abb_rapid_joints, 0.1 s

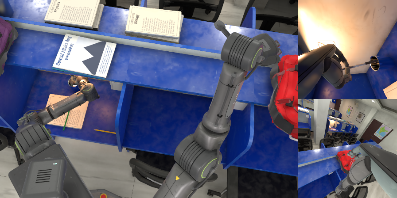R joints 120 13 37 15 -109 32, 745 -8 1763, 13 15 -98, 99 -11 11, 114, tips 18 -13 147, 25 124 148, 5 125 149, -15 125 145, -33 123 122. L joints -5 35 101 -34 -93 29, 388 718 965, -47 66 -59, -72 -67 -18, 0, tips 20 -43 128, 22 -64 130, 8 -54 75, -12 -51 67, -26 -50 61. Torso joints 922. Camera 166 -240 2563, 28 33 -90, 81 -59 4
T_ROB_R: MoveAbsJ [120.3,12.8,36.7,14.7,-109.0,32.1], vmax, fine, tool0;
T_ROB_R: g_MoveTo 114.2;
T_ROB_R: Set_thumb [17.8,-12.7,147.0];
T_ROB_R: Set_index [25.1,124.1,148.4];
T_ROB_R: Set_middle [4.7,124.7,149.1];
T_ROB_R: Set_ring [-14.9,125.1,144.7];
T_ROB_R: Set_little [-33.4,123.0,122.4];
T_ROB_L: MoveAbsJ [-4.6,34.9,100.9,-34.3,-93.0,28.8], vmax, fine, tool0;
T_ROB_L: g_MoveTo 0.0;
T_ROB_L: Set_thumb [20.2,-42.8,127.8];
T_ROB_L: Set_index [22.3,-63.9,130.1];
T_ROB_L: Set_middle [8.0,-53.5,74.7];
T_ROB_L: Set_ring [-11.6,-50.8,67.1];
T_ROB_L: Set_little [-26.1,-49.8,61.0];
Set_torso [922.4];

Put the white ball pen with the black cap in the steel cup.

T_ROB_R: Set_thumb [17.7,-12.6,147.0];
T_ROB_R: Set_middle [4.7,124.6,149.1];
T_ROB_L: MoveAbsJ [-4.9,35.7,99.0,-35.3,-88.3,19.3], vmax, fine, tool0;
T_ROB_L: Set_thumb [20.9,-48.6,125.6];
T_ROB_L: Set_index [23.5,-58.0,126.8];
T_ROB_L: Set_middle [7.9,-53.5,75.2];
T_ROB_L: Set_ring [-11.7,-50.9,66.8];
T_ROB_L: Set_little [-25.8,-49.9,61.0];
